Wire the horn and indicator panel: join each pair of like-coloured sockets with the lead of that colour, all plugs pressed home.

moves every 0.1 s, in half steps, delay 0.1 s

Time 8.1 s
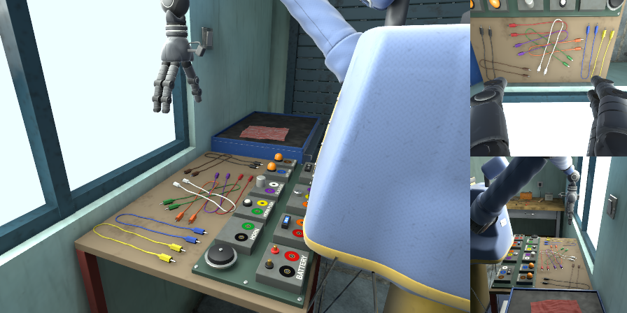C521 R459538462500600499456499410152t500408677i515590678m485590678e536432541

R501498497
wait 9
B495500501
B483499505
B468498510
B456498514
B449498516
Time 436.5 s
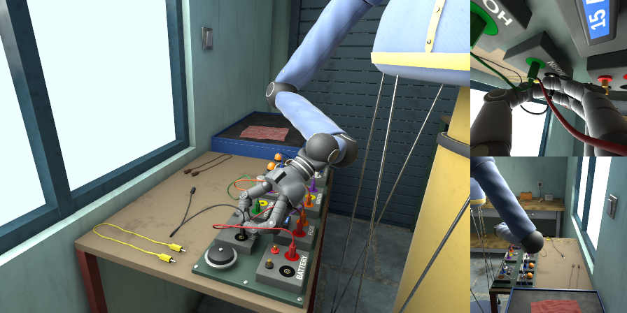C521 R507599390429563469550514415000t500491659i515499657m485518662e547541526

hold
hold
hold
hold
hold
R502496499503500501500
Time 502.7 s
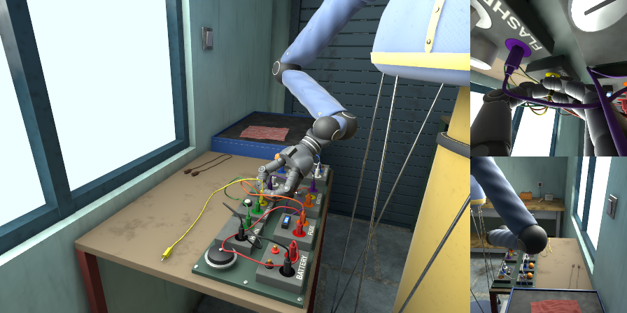C521 R522599430431566470550513414000t500490659i515500657m485517662e556521560

hold
R503500497t500512492i500496497m500484492
Rt500515490i500494496m500482491
R501502497t500517488i500492494m500480489
Rt500519486i500491493m500478488
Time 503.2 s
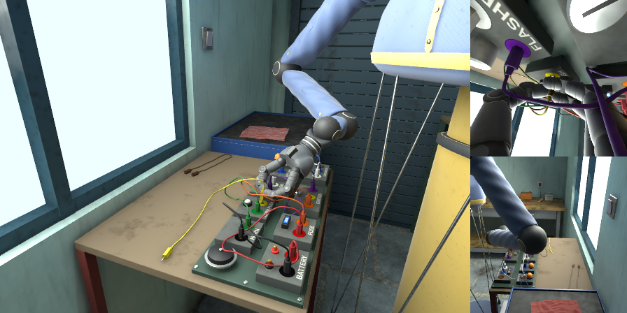C521 R522599430430565470550513414000t500490659i515500657m485517662e556521560

R504498498t500520485i500489492m500477487
Rt500521484m500476486
R501498497i500489492
hold
hold
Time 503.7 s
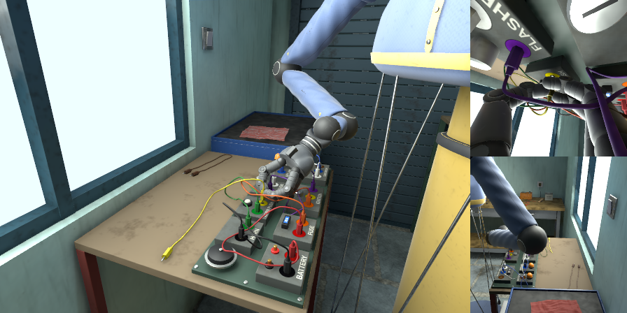C521 R523599430431566470550513414000t500490659i515499657m485517662e557521560

hold
Rt500519486i500491493m500477487
R501496497500502500500t500516489i500493495m500480490
Rt500513491i500496497m500482491
R502496499t500510493i500498498m500485493
R500498500
hold
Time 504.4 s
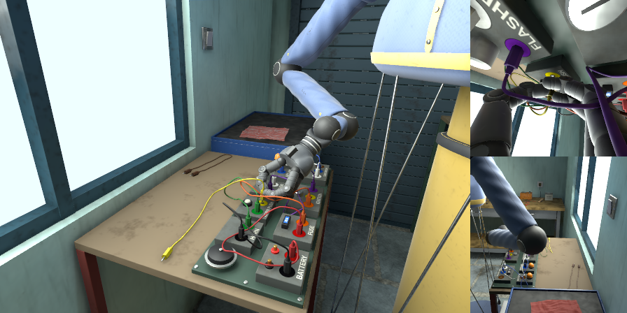C521 R522599430431566471549513414000t500490659i515500658m485517662e557521560

R502500499
hold
hold
R501500497
R501500497
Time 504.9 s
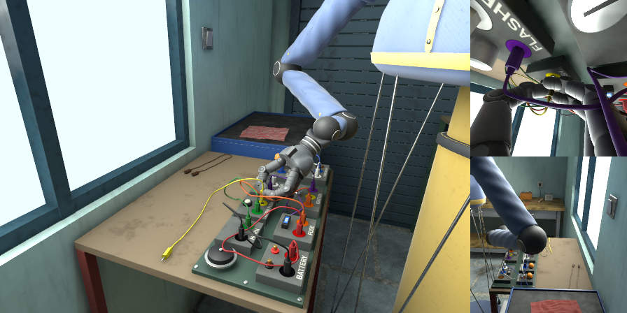C521 R522599431430566471549513414000t500490659i515500658m485517662e557521560

Rt500512492i500496497m500484492
hold
R503502497t500514491i500494496m500483491
Rt500516489i500493495m500481490
R501502497t500518488i500491494m500479489
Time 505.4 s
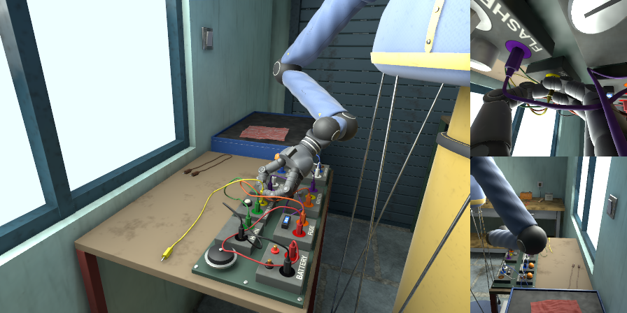C521 R522600431430566471549513414000t500490659i515500657m485517662e557522560

R501502497t500519486i500490493m500477487
Rt500521484i500488492m500475486
hold
hold
hold
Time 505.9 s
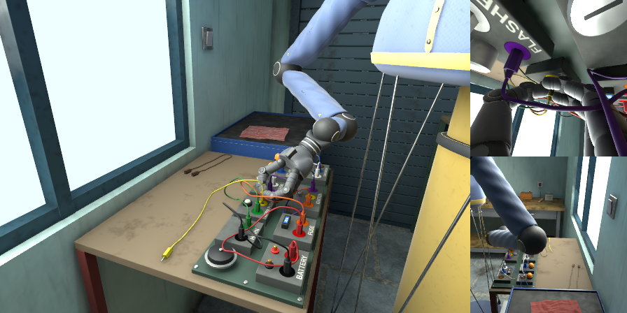C521 R522600431430566471549513414000t500490659i515498657m485517663e557522560

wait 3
R504500498
R504502498
R502502499501500497500
R502504499503500497500
R501504497503500497500
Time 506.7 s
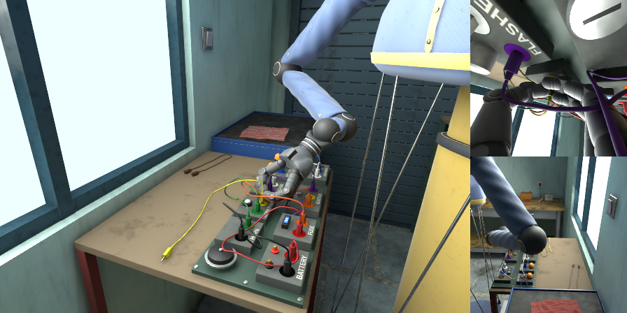C521 R522601431431567471549513414000t500490659i515498657m485517662e556521560

R504504498502500495500t500519486i500491493m500477487
R504504498t500521484i500490492m500475486
R504506498503498497500
R504508498502498495500
R504508498502500495500
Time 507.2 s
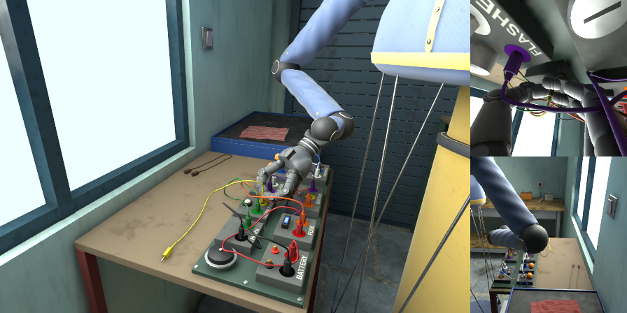C521 R522602431434569472550513414000t500490659i515498657m485517662e555519561

R501506497504500494500
R501506497504500494500
R503508497502500495500
hold
hold
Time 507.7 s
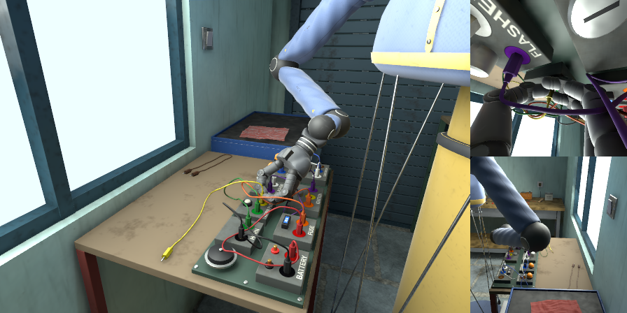C521 R522603431437573473550512414000t500490659i515498657m485517662e553517562

hold
hold
R504504498m500477486
R504500498t500513490i500499496m500483490
R504498498t500499497i500512501m500494495
R505496497t500489501i500516502m500501498
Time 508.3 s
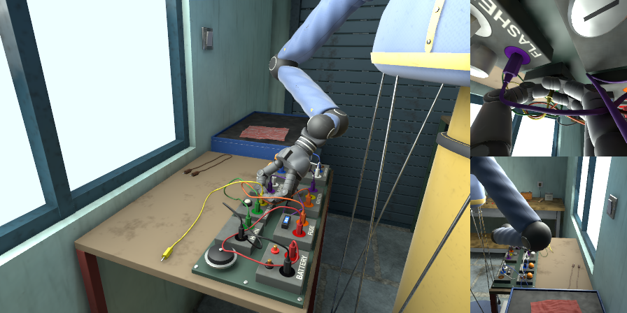C521 R522603431438573473550511414000t500490659i515498657m485517662e553517562

R505494496502500495500t500488501i500519503m500502498
R502492495505500487500i500519504m500503499
R499492494505500487500t500497500i500516503e466460513
R502494495503500488500i500511502e466458513
R503494497504500489500i500506501m500501499e470456516
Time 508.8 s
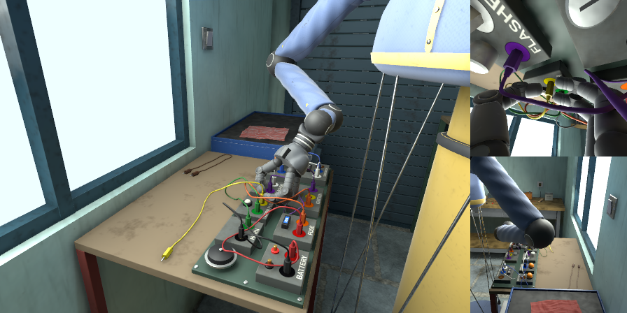C521 R522602430444579475551510415021t500478659i515524660m485520660e547512563

R503494497502500490500i500502501e473456517
R505494491502498490500i500499500
R507494490502498490500i500497500m500499500e479460516
R504494498504500489500i500496500e479458516
R505494496503500488500i500496500m500499501e482466513
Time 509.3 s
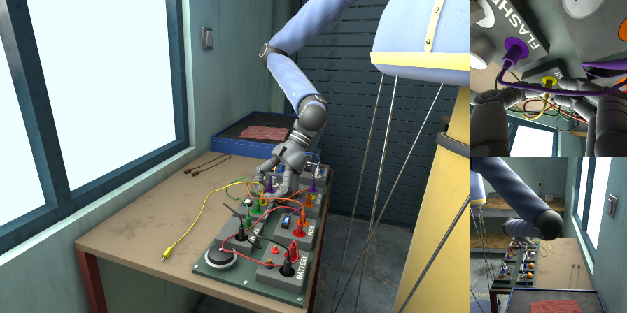C521 R522601429451584477552508415022t500479659i515525661m485521659e540503564

R507496492501500488500i500496499m500499501
R507496497501500488500i500496499e489484501
R504496505503500488500e484486494
R501496502505500487500i500498499
R500496500505500487500
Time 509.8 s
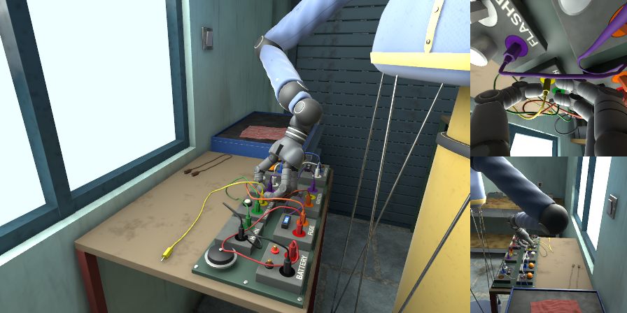C521 R523600429459589479553505415018t500479659i515519660m485520660e535500563

R500496500507502486500
R499496498506502484500e452496458
R497496499506502484500m500499500
R499496498507502486500e447484461
R501496497507502486500i500501501
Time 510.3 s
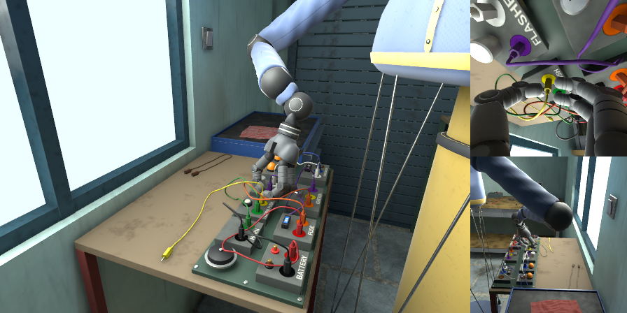C521 R522599429469593482553501416017t500479659i515519659m485519660e525499554

R501494497507500486500m500501500
R501494497507500486500m500501500
R500494496507500481500
R498490492510502469500e444472455
R497486493513502465500
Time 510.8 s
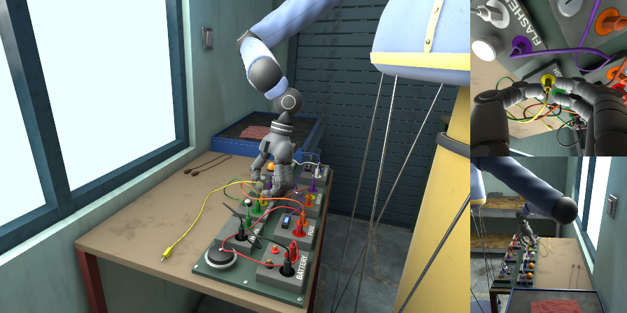C521 R522598429480597486553498415018t500479659i515519660m485520660e517497548

R497490495510500478500
R503496497
hold
hold
hold
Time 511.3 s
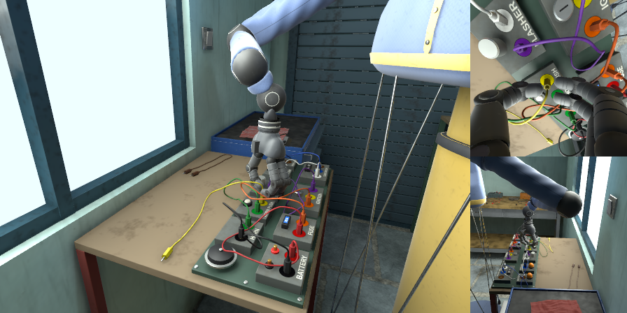C521 R522597428496600491552495415018t500479659i515519660m485520660e509493541

hold
hold
R502496490e496492502
R503494483498500501500e489484494
R502498486e487482495
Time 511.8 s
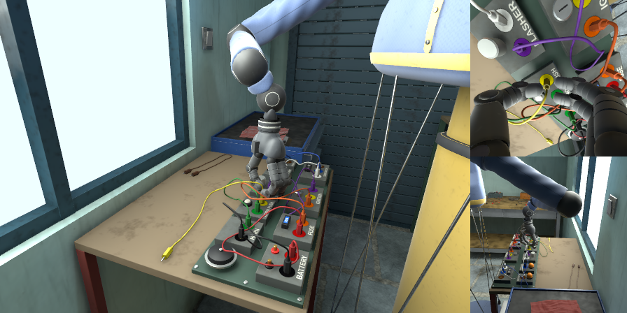C521 R522596427496600491552494415018t500479659i515519660m485520660e507491539

R503502492e491486500
R503506497e498492505
R502508499
R503508501
R502508499
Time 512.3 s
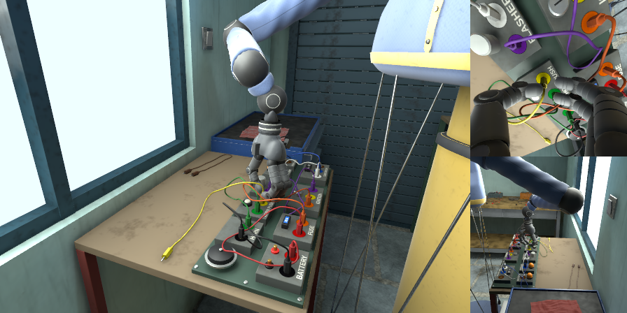C521 R522598426496599491553494415018t500479658i515519660m485520660e505490538

R502508499
R504510498
R503510497
R503510497t500498504
Rt500497505
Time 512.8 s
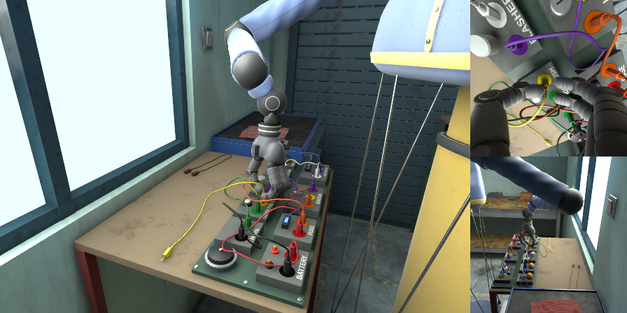C521 R522599426496600491552494415016t500481655i515519660m485520660e506490538

Rt500497506
Rt500496507
hold
Rt500495507
R505512497
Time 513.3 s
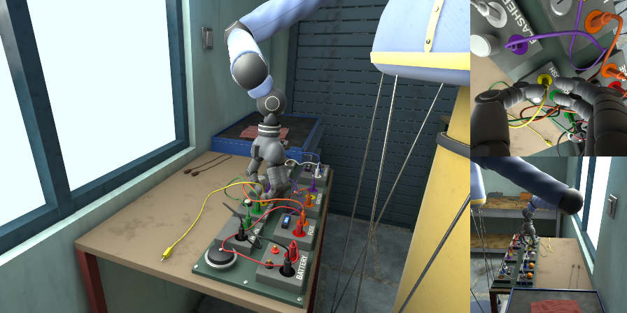C521 R522599427496600491552495415016t500481657i515519660m485520660e506490538

R504514500t500494507
R506516499
R506518499497502499500t500493508
Rt500492509
Rt500491509
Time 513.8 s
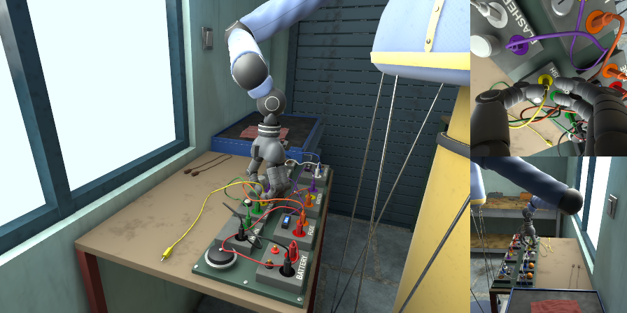C521 R521599427496599491552494415015t500482656i515519660m485520660e507490539

Rt500490510
Rt500489510
R507514497t500488511
R506506499t500487511
R503498503t500487511
R502500504
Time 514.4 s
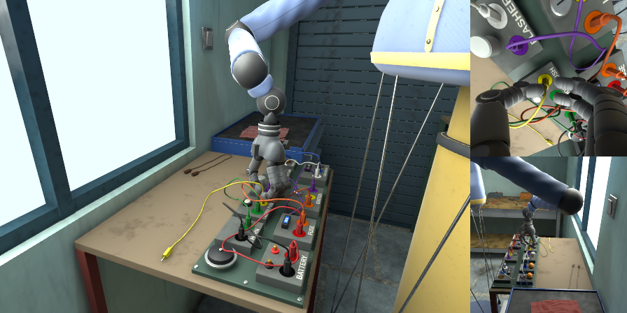C521 R522598427496599490552494415018t500479660i515519660m485520660e506490540

Rt500491506
R504498498500500500500t500505495
R504496498t500509493
Rt500507494
Rt500504497
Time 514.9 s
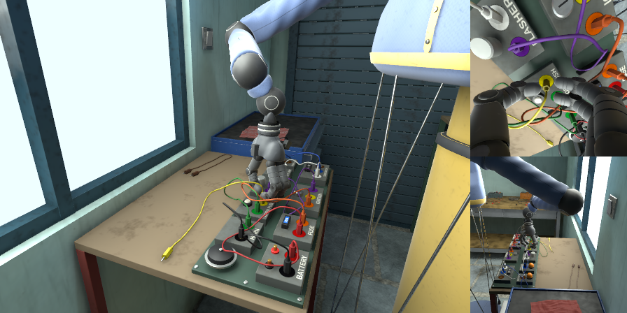C521 R522599428496599490552494415019t500478660i515519660m485520660e507490540

R499488498
R496478502
R497468503e485464505
R500462504e474446501
R520454510503500501500e472444497
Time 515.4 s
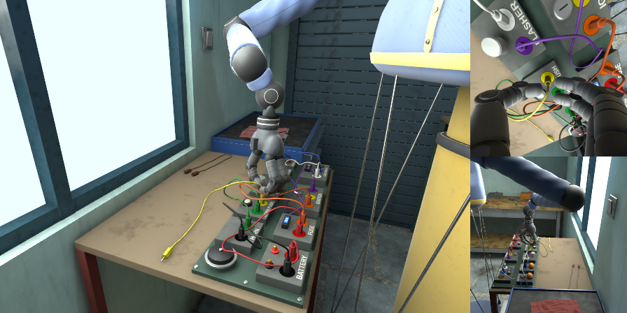C521 R521593429496599490552494415018t500479659i515519660m485520660e503483540

R548450518504500498500e469438490
R564442523507500497500e467444486
R565436525509500496500e471454485
R528446503502510495500e474444488
R477464473493526494500e482436499
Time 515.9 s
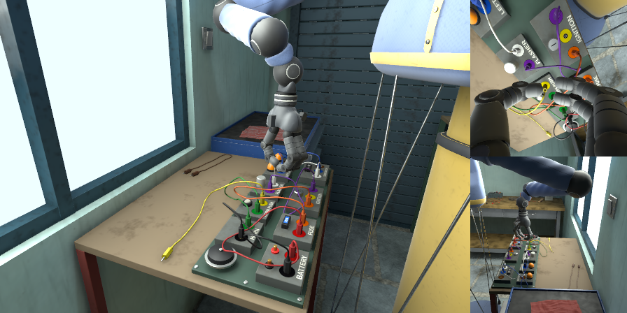C521 R533579434497600494551496414018t500479659i515519660m485520660e496472537

R449484455488542492500e504468522
R440498451482552491500e535516548
R441508453480558490500
R441514453478560490500
R440516451477562489500
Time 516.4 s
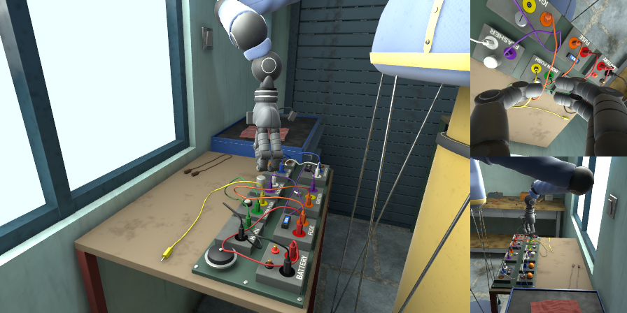C521 R517578421499598479501479402018t500479659i515519660m485520660e499469543

R439518449476562487500
R438520452476562487500e538534535
R439522453476560487500e537536532
R439522453474558486500e539542526
R441524454473558484500e539546522
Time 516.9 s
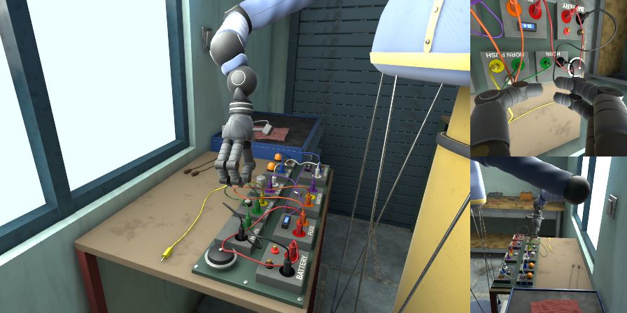C521 R501583408496592462450465421018t500479659i515519660m485520660e505476547

R440526455473558484500
R437530454472556482500
R434532453471556480500
R432536454471554480500
R432542452471552480500e533562489
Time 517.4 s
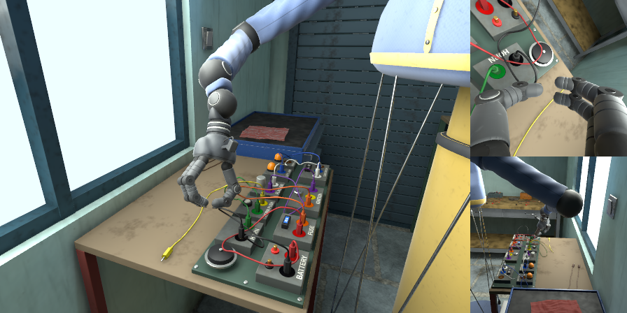C521 R481592394487581443410466473018t500479659i515519660m485520660e514494547

R432548452472548482500e528562480
R438554456476538487500e522562472
R446556465483524492500e514554469
R465542477490512498500e509536476
R486524489
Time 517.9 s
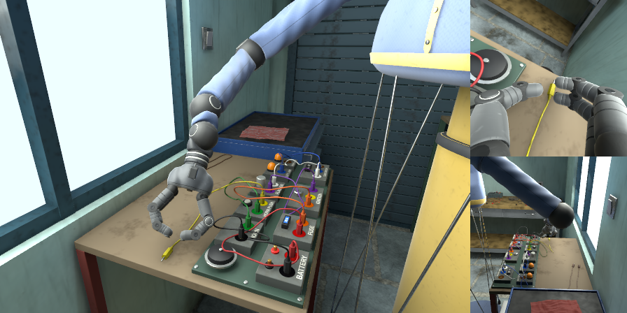C521 R465605383478572434403476506018t500479659i515519660m485520660e517507539

R499510498
R500504500500502500500
hold
hold
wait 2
R499506498501502502500
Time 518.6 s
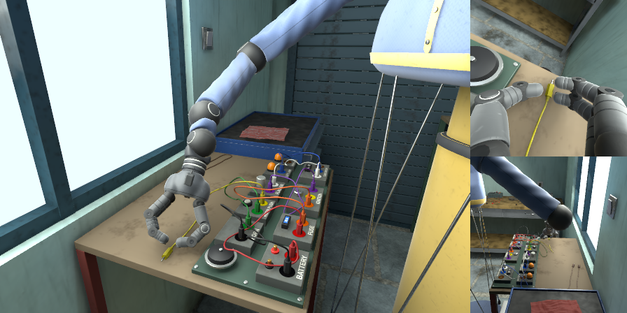C521 R464607383478572434403476507018t500479659i515519660m485520660e518508538

R497514499
R497516497501502502500
R496514495
R498512496
R498510496
